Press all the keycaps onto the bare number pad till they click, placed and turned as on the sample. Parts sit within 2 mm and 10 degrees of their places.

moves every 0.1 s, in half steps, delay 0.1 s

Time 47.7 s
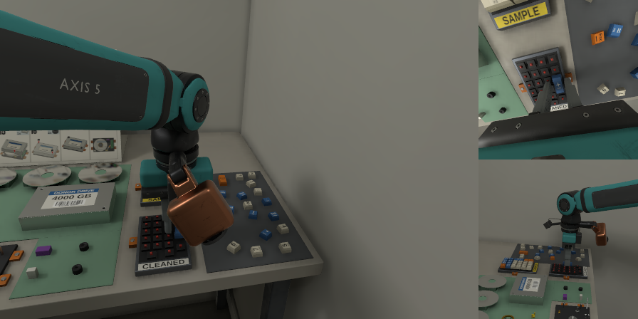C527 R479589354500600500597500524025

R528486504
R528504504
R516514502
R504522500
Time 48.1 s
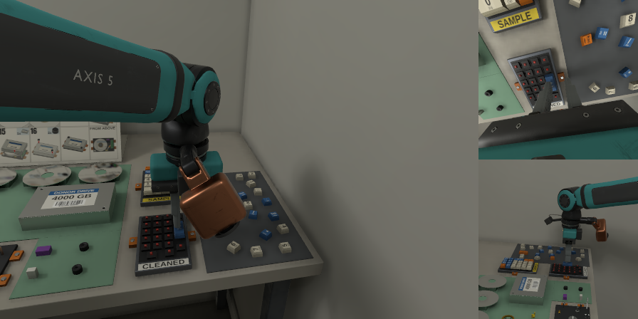C527 R483587355500600500597500524025

R501524498
R499520497
R499518497500500500500
hold
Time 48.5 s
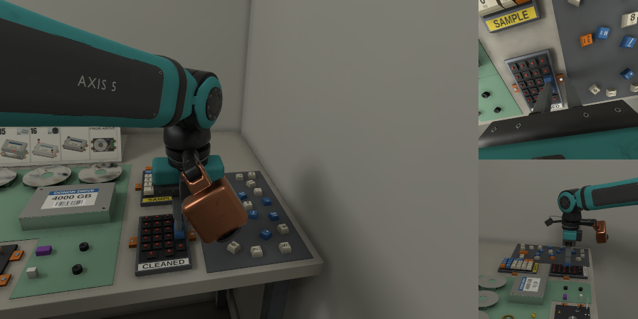C527 R483588355500600500597500524025

hold
R499500497
R504482501
R527470514501510498500
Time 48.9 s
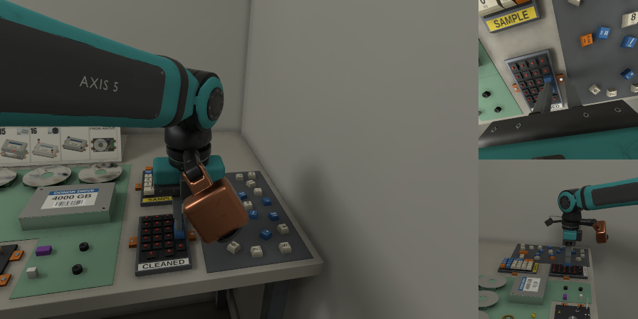C527 R483588355499600500597501524025

R555466531501520498500
R588476551500530500500
R606490565500534500500
R614502567500536500500
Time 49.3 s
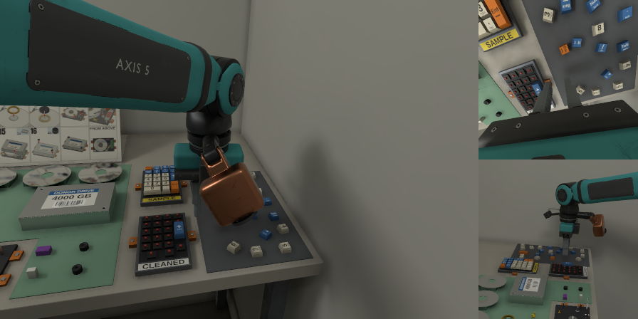C527 R491584360500600500599500514025

R607514563501536498500
R585526548501532498500
R559534532501526498500
R531536515501516498500
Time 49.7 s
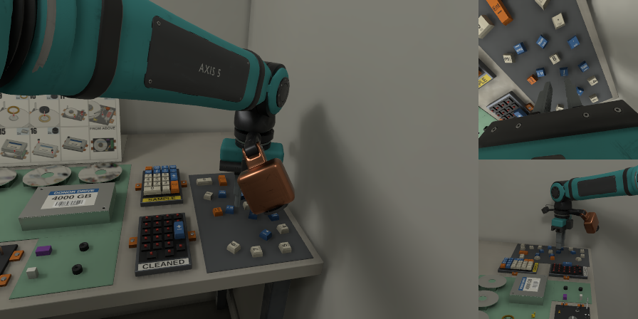C527 R511587372500600500600500491025

R513534505
R502526501
R498518499
R498508499
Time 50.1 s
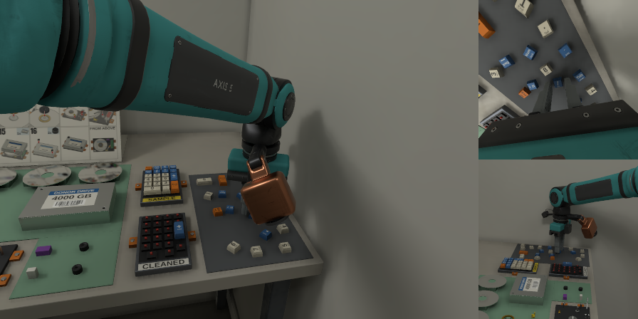C527 R514593373500600500599500486025

hold
hold
hold
R501498498500500500475
hold
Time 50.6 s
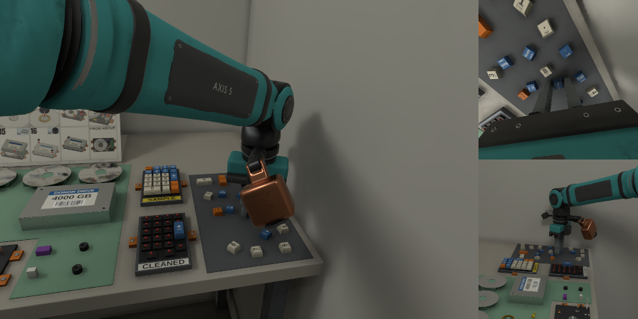C527 R514594373500600500599500486025

hold
hold
R499490497
R499474497
R483456494500496500500
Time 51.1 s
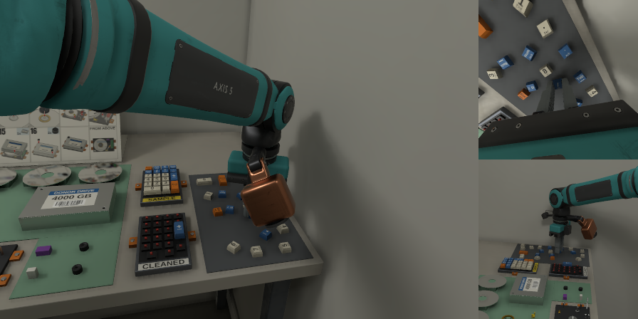C527 R514593373500600500599500486016

R454442485500488500500
R419446472500480500500
R389464461502476501500
R369484456501474503500
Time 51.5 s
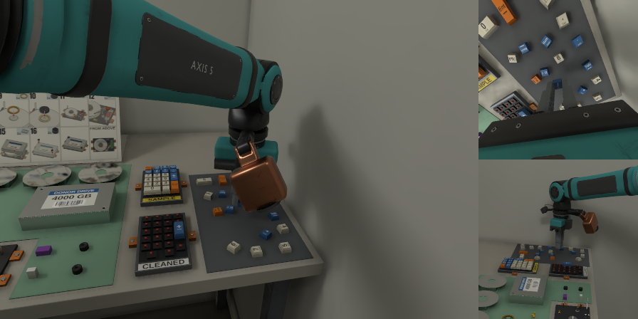C527 R505585371501600500600499494016

R363496454499472502500
R365498455499470502500
R373498458499470502500
R392502463499472502500
